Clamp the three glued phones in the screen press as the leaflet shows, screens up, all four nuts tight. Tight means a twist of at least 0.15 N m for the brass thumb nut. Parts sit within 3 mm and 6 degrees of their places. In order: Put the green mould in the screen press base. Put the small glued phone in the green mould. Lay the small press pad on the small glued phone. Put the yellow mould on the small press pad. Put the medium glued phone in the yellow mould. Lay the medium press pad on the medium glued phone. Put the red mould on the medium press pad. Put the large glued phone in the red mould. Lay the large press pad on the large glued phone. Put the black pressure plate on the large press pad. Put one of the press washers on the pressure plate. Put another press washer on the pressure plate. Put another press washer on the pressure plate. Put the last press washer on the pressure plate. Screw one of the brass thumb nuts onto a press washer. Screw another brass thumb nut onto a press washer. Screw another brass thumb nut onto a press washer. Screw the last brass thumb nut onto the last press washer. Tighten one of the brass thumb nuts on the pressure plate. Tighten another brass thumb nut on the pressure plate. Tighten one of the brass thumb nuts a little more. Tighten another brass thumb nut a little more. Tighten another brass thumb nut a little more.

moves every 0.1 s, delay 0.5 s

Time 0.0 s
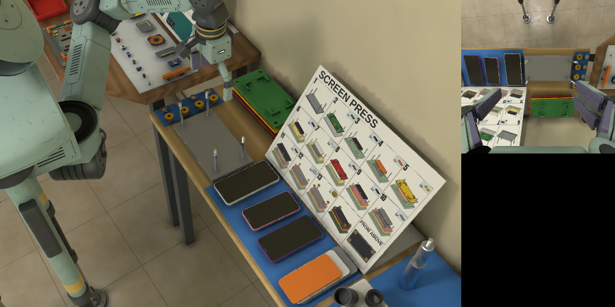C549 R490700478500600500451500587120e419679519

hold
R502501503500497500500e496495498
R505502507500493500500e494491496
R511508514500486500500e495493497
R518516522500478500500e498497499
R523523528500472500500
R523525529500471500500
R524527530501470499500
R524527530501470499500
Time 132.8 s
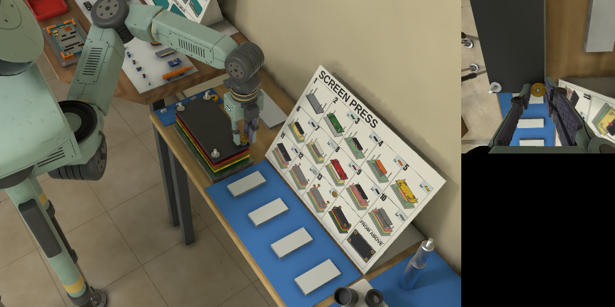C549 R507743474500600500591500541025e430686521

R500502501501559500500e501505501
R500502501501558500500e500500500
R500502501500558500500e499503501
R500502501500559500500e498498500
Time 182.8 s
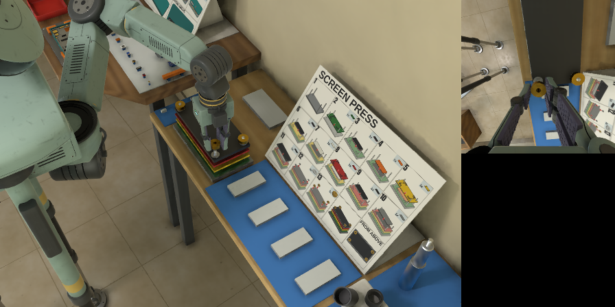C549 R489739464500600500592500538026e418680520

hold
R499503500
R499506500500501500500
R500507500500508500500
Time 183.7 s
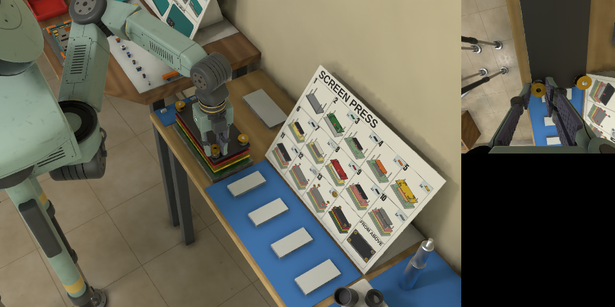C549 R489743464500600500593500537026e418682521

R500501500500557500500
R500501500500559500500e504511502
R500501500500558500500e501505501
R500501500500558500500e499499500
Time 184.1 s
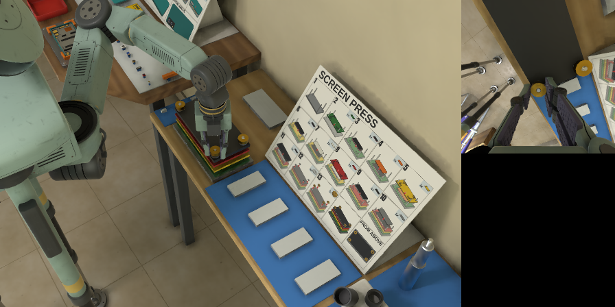C549 R489743464500600500599500483026e421691523

R500501500500558500500e501502500
R500501500500557500500e498497500
R500501500500557500500e501502500
R500501500500557500500e499496499
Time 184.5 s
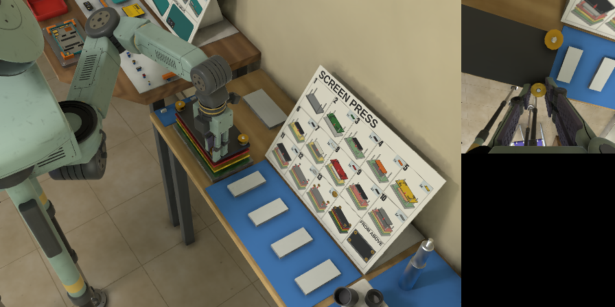C549 R489743464500600500554500416026e423697525

R500501500500557500500e501501500
R500501499500558500500e500497499
R500501499500559500500e502503500
R500501499500558500500e500502501
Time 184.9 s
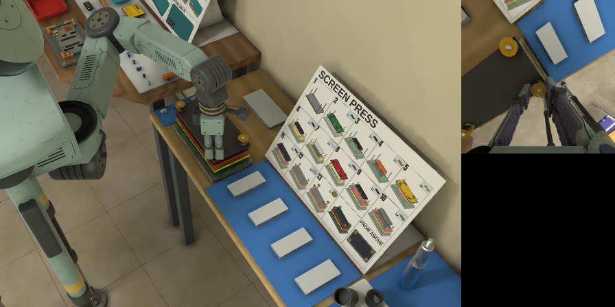C549 R489743465500600500473500404026e423697525

R500501499500557500500e502504501
R500501499500557500500e500499500
R500501499500557500500e500499500
R500501499500559500500e499498500
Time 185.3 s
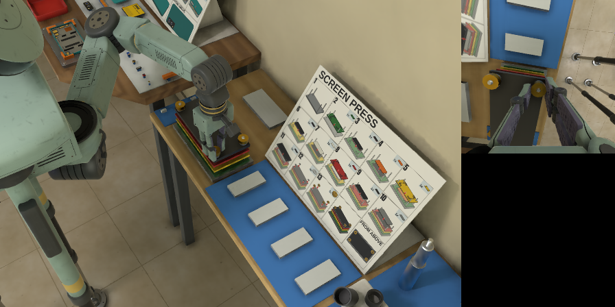C549 R489743465500600500411500455026e423697524

R499501499500557500500e500500500
R499501499500558500500e499499500
R499501499500558500500e500500500
R499501500500557500500
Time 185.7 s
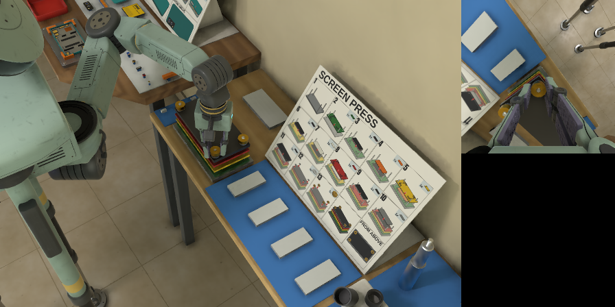C549 R490743464500600500407500536026e423697524

R499501500500546500500
R499501500500532500514
R499501500500507500511
R500500500500483500500
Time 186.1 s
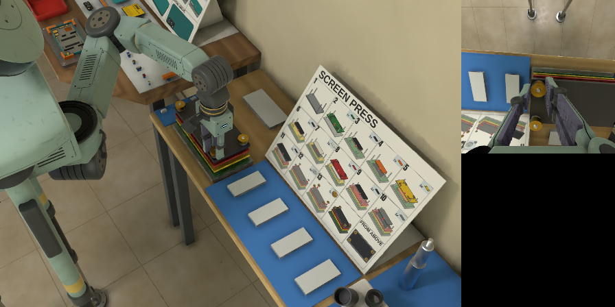C549 R490744464500600500464500593026e423696524

R500499500500463500500
R500500500500451500500
R500500501500445500500e490473495
R500500500500445500500
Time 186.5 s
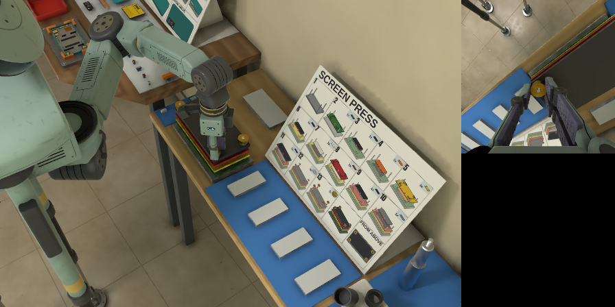C549 R489744464500600500521500598029e425701525

R500499500500444500500
R500500500500444500500
R500500501500445500500e494486496
R500500500500445499500e496494498
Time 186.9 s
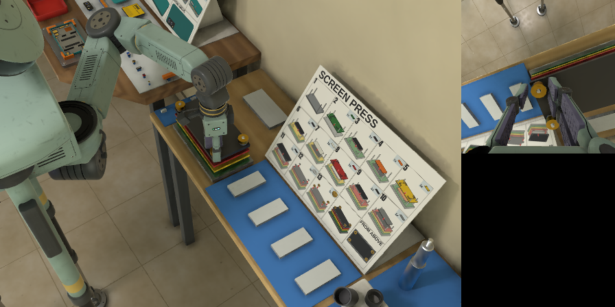C549 R489744464500600500466500594037e422693524

R500500500499444499500e499504501
R500499500500445500500e500499500
R500499500500445500500e500502501
R500500500500444500500e498496499
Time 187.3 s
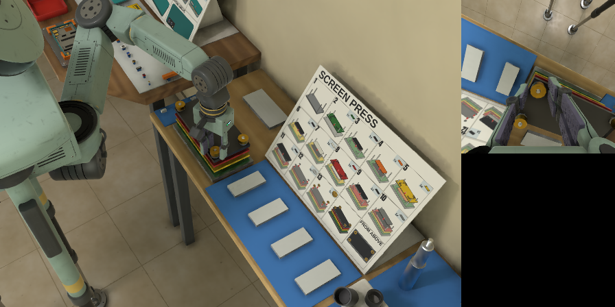C549 R489744464499600501408499539037e419684521

R500500500500445500500e499501501
R500500500500445500500e500500500
R500500500500445500500e501503501
R500500500500444500500e499498500
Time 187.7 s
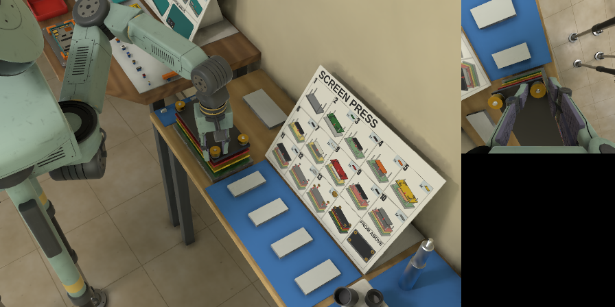C549 R489744464500600500408500461037e419684521

R500500500500445500500e500500500
R500500500500443500500e500503501
R500500500500445500500e500501500
R500500500500444500500e500500500
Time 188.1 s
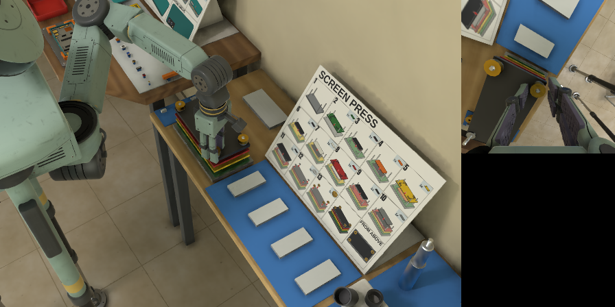C549 R489744464500600500465500406037e419684521

R500500500500445500500e499497499
R500500500500445500500e500499500
R500500500500444500500e500498499
R500500500500445500500e501503501
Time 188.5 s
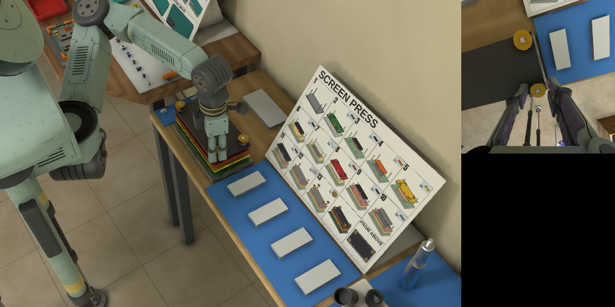C549 R489744464500600500543500410037e419684521

R499500501500444500500e499497498
R500500500500448500500
R500500500500466500500
R500500500500487500500
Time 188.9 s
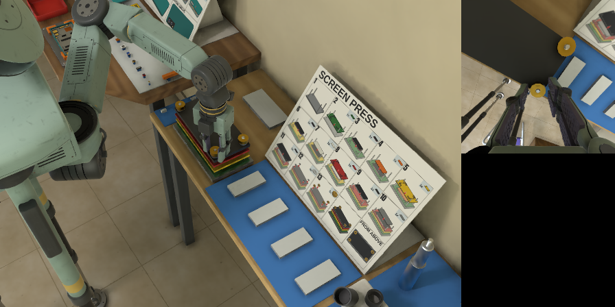C549 R489743464500600500595500469037e419683521

hold
R500500500500500500478
hold
hold
